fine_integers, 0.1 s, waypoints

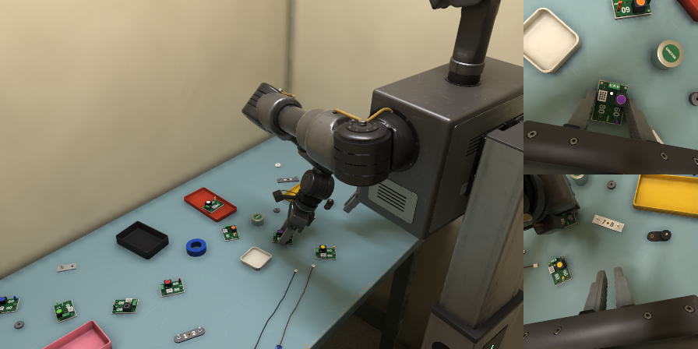R 333 -39 91, 40 30 -87, 60 -80 0, 13. L 417 139 15, 30 30 -91, 70 -71 0, 45. Base. Camera -436 889 954, 66 -52 -54, -61 -79 1
33278,-3929,9145,-27397,-9101,-7371,1266,41745,13900,1517,-26994,-11035,-5993,4464,0,0,0

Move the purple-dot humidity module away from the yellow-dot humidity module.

33259,-3939,9103,-27384,-9219,-7322,1266,41745,13900,2117,-26946,-11165,-6003,3386,-12,0,11
